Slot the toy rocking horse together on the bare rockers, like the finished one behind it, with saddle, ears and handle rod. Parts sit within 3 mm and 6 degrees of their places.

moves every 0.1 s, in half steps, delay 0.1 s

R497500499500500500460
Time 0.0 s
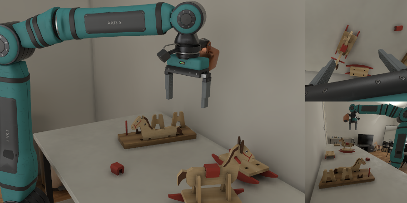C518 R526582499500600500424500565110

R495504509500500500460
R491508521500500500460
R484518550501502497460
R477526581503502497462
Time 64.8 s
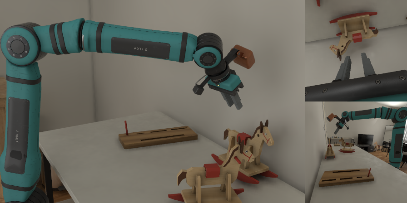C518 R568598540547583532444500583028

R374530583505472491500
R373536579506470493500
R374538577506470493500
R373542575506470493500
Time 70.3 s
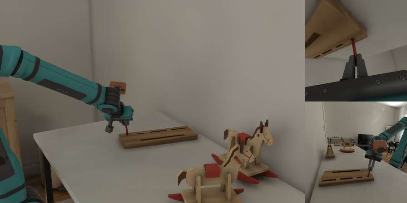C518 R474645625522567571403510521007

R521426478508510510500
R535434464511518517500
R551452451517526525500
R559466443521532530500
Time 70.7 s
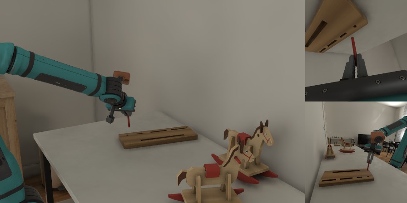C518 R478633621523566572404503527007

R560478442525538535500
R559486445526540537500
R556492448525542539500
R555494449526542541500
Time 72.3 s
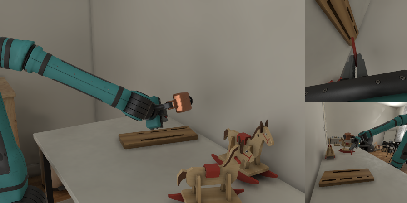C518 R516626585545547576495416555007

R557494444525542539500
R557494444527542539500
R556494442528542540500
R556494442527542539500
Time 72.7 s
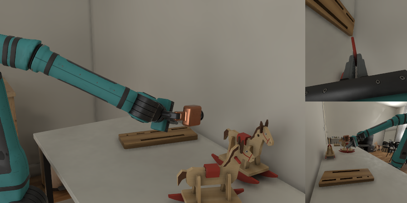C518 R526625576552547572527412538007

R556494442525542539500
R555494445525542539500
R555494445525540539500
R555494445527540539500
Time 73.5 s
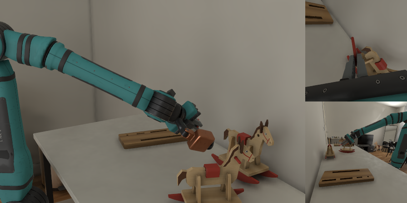C518 R545623557561552560572431487007

R552496443525542539500
R550496444525542539500
R551496446525542539500
R549496447528542540500
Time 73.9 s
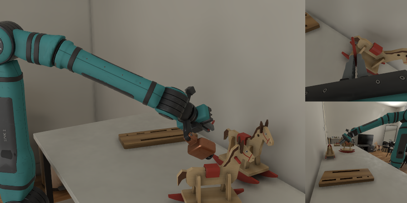C518 R554622548561558554579454460007

R547498448528542540500
R546498448528542540500
R546500448528542540500
R546502448528542540500
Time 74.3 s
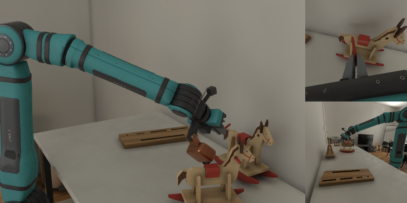C518 R561621540560563549575477438007

R546504450526540537500
R543506454524536536500
R539508458520532528500
R532510463516526524500
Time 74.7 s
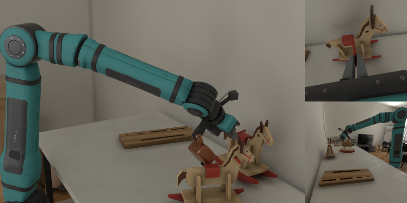C518 R570622531555570546559506419007

R524508470511518515500
R519504479506510508500
R512502486
hold
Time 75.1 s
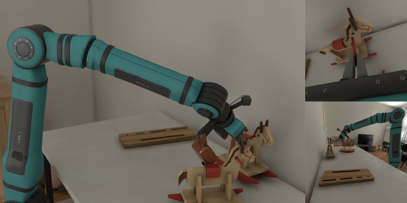C518 R574623526553572544549516414007

hold
hold
hold
R497500503504498500500
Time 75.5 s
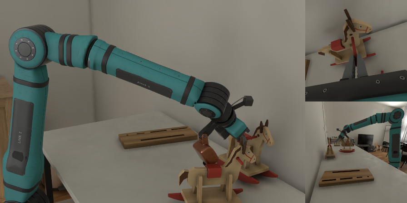C518 R575623525553573543548517414007

R497498503507500501500
R495494504510500504500
R497492503511502506500
R497494503509502505500
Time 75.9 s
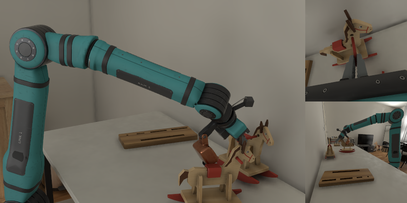C518 R575623526552572546547521414007

R499496503506502504500
R497498503
R498500501503500501500
hold
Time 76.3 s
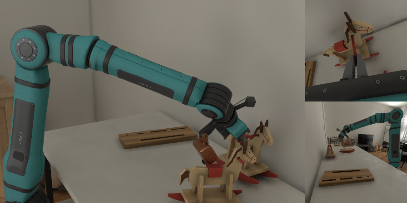C518 R575622527551571548546525415007

hold
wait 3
R496500502
R494498502
hold
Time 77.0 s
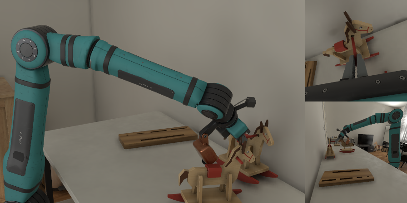C518 R575622527551571549546526415007

hold
R496500500
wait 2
R502500499500502500500
R507500501500504500500
R510500502
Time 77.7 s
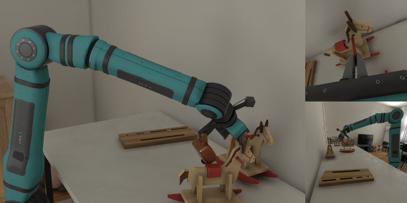C518 R575622527551571549546526415007

R508500503
R506502504
R503502503
hold
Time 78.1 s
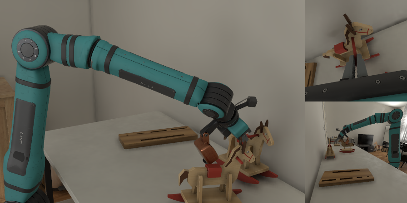C518 R577622527551571548544526414007

R501502502
hold
R501502502
hold
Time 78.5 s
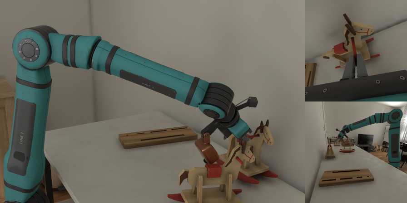C518 R577622528551571548544526414007

R501500502
R501500502
R503500501
R501500502
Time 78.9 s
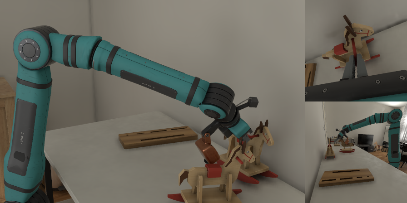C518 R578623528551571548544526414007

hold
hold
hold
R501498502
R506498504
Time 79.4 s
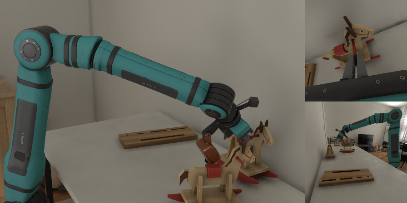C518 R578623528551571548544526414007

R511500506
R514500507
R515500509500502500500
R515500511
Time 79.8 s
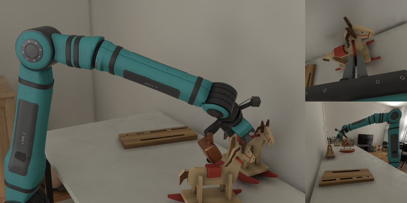C518 R580622529551571548544526414007

R517500510
R517500510
R517500510
R517500510
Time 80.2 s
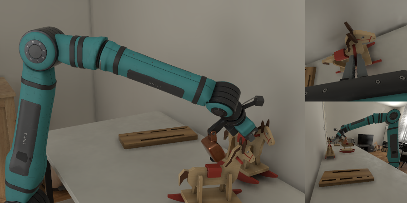C518 R583622531551572547543526414007

R515500509
R511500506
R506500504
hold
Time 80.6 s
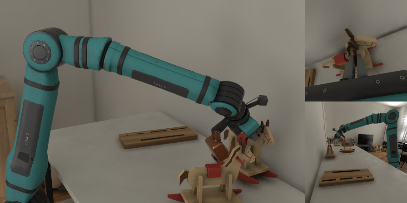C518 R586623532551572547543526414007

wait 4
R498500501
R498500501500498500500
hold
hold
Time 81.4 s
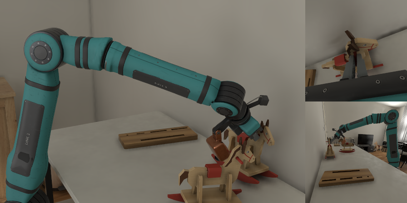C518 R587623533551571547543526414007

hold
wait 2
R498502501
hold
hold
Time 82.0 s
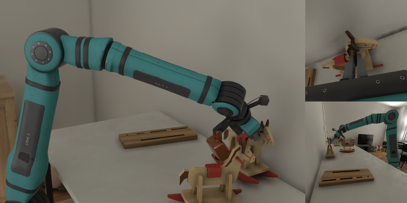C518 R587623533551572548544526414007

R497500499
R497500499500500500512
hold
hold
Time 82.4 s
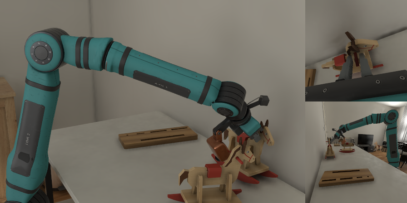C518 R587623533551571548544526414019

hold
R496498500
R489494494
R477488486
R465482478
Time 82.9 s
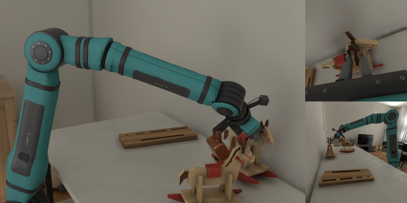C518 R587623533551572548544526414019

R458474477
R457456485
R462436497
R468410501
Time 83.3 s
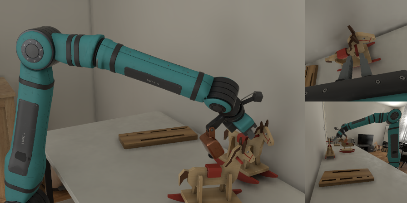C518 R581619529551571548544526414019

R473394498
R476400488
R475414482
R478440483
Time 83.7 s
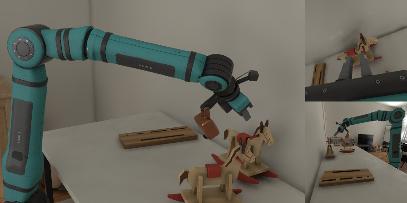C518 R576601528551572548544526414019

R482462488
R487480495
hold
hold
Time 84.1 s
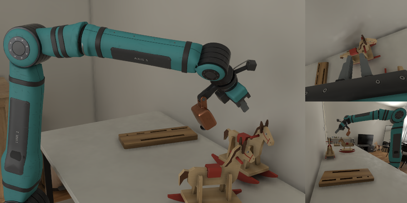C518 R573594526551572548544526414019

hold
hold
hold
hold
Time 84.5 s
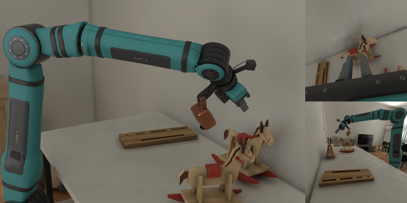C518 R573594526551572548544526414019

hold
hold
hold
hold
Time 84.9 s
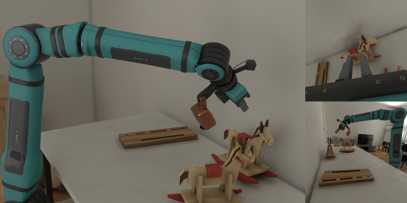C518 R573594526551572548544526414019

done
